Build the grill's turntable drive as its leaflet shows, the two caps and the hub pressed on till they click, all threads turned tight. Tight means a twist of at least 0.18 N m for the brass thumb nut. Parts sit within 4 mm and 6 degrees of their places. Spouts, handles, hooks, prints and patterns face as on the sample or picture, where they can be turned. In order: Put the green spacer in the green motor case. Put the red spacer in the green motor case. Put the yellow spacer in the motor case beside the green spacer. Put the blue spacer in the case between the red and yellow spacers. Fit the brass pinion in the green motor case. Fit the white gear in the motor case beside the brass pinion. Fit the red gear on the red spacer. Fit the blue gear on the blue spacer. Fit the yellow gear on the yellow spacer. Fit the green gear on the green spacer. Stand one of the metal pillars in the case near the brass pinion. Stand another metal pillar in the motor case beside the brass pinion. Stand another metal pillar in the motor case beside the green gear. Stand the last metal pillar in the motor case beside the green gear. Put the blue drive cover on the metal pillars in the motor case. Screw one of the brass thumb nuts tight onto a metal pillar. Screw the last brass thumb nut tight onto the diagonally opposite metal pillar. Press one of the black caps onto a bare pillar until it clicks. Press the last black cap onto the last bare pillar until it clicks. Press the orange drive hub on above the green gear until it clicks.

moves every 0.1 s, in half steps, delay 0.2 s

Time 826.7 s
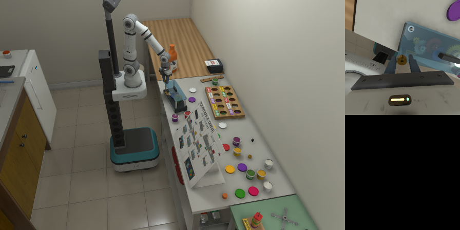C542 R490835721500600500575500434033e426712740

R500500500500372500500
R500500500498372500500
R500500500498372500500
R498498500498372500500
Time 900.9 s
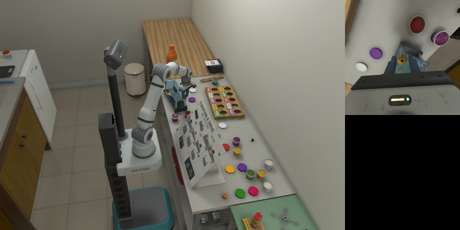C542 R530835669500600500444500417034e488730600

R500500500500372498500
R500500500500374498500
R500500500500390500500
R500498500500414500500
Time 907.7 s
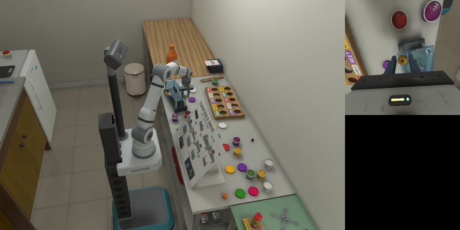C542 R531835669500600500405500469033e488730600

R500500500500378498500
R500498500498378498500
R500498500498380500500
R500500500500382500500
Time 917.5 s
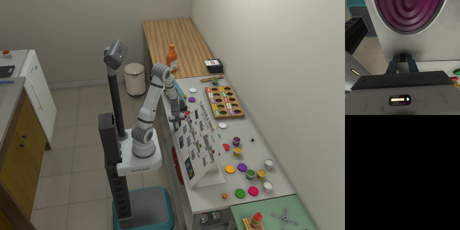C542 R516866607511591460596500529027e487728596

hold
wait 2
R500486502500496500500
R498470504500490500500
R497446512500476500500
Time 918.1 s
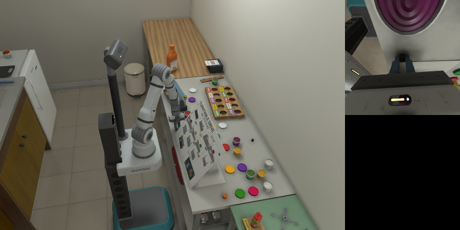C542 R516866607511591460596500529015e487728596

R496428520500462500500
R495410533500448500500
R493398541500440500500
R494392551500436500500
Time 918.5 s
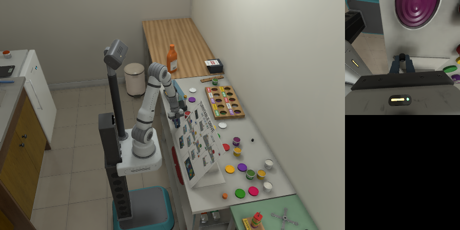C542 R516857609517591463590500543015e481723590

R495396559500436500500
R496404571500436498500
R495412583500436498500
R496428597500436500500
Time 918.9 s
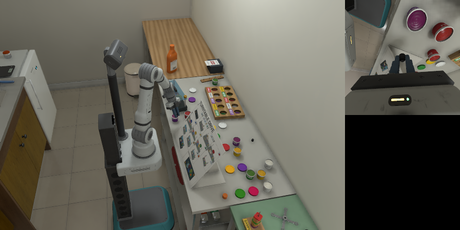C542 R514836619531591473564500577015e469715575

R497446607500436500500
R500474616500436500500
R502496618500436500500
R503518606500442500500
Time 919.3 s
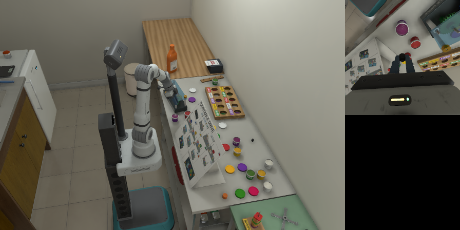C542 R514821637540591489525500597015e465714571

R506530588502450500500
R503530558502464500500
R503522534502478500500
R501512516
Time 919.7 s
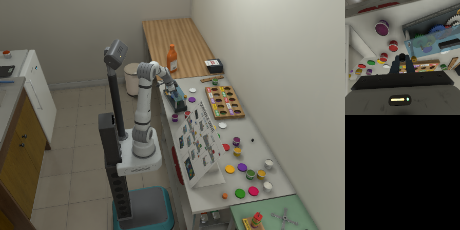C542 R514823658541591505485501599015e467717581

R501506506500496500500
hold
hold
hold
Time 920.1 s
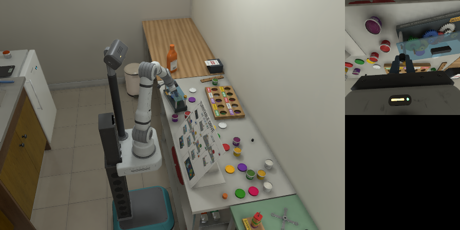C542 R515826663540591510475500597015e468718585

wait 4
R498508498
R498518498
R498524498
R498524498
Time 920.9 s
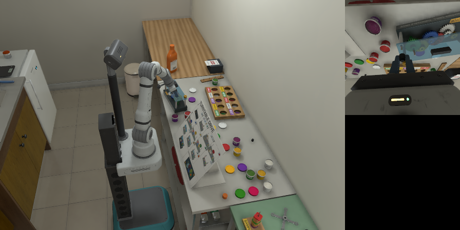C542 R514827663540591510475500597015e468718585

R498520500
R500516500
R500514500
R500512500
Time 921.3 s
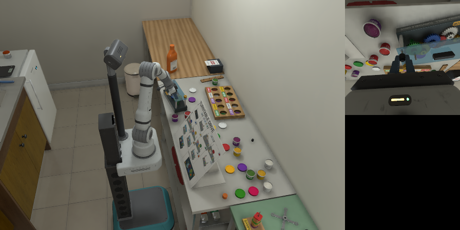C542 R514832663540591510475500597015e469719587

hold
hold
hold
R498506500
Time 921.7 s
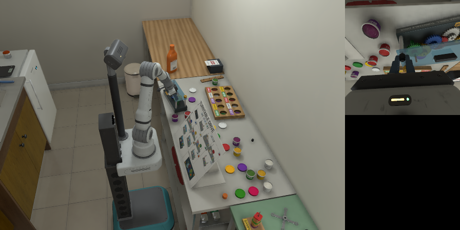C542 R514833663540591510475500597015e469720588

R498510500
R498514500
R498514500
hold
hold
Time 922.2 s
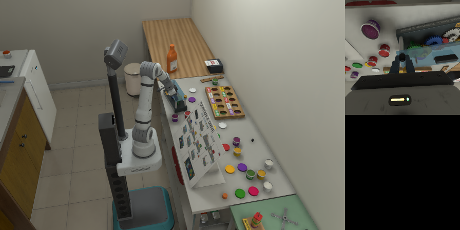C542 R514835663540591510475500597015e470720589

R498518500
R498524500
R498528500
R498534500
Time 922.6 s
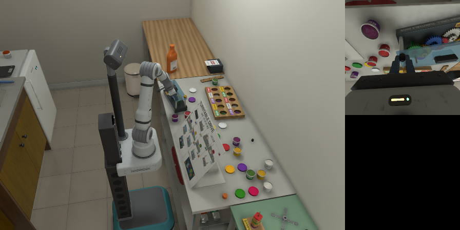C542 R514835663541591511475500597015e469720589

hold
hold
R496516500
R496500500
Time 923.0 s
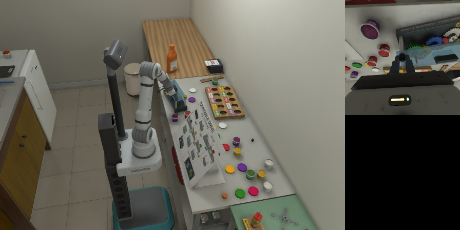C542 R514835663541590511475500597015e469721590

R496498500
R496496500
hold
hold
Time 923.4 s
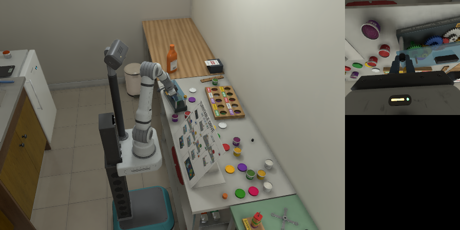C542 R514835663540591510475501597015e469721589

R498500500
hold
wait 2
R500500500
hold
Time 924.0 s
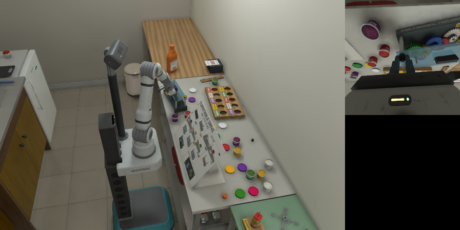C542 R514835663540591510475500597015e470720589

hold
hold
R500500500500500500510
R500500500500500500509
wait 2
R500496500
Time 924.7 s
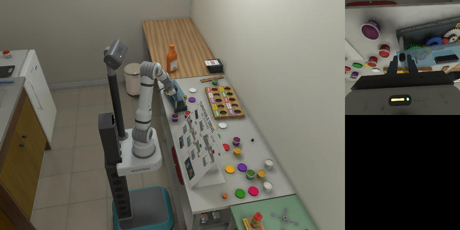C542 R514835663540591510475501597024e470720589

R498480500
R504460500500500500503
R526440502
R558428503502502498500
R594428500
